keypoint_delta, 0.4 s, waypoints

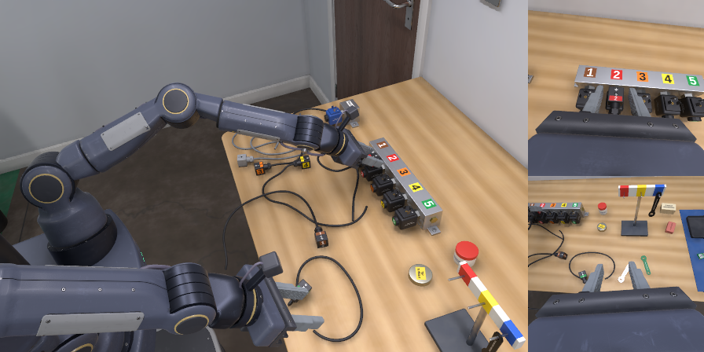R -23 611 323, 66 71 26, 37 0 -93, 46. L 179 752 814, 74 64 20, 26 1 -97, 46. Camera 835, -10 69 72, 99 15 0

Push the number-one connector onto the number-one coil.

R500500500 L494455494509488492515489493
